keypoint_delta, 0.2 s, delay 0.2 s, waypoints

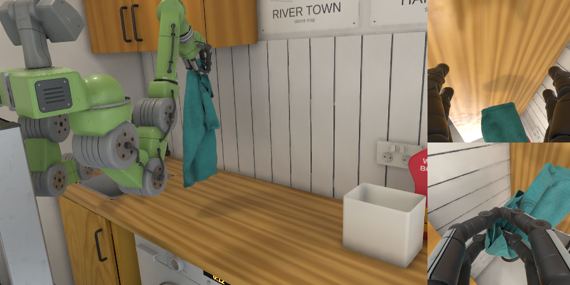R -43 104 1339, 29 70 65, -58 67 -47, 0, tips 18 -3 147, 18 6 148, -18 6 147, -18 -11 148. L -321 455 1527, 49 87 3, 60 -37 71, 126, tips 18 74 147, 18 -74 147, -18 -74 147, -18 74 147. Base. Camera 1567, -2 27 96, 100 8 0

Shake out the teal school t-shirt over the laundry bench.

R505527489494508494494507493t500526484i500463475m500464476r500539475 L500504506523480480526489482 B500500500
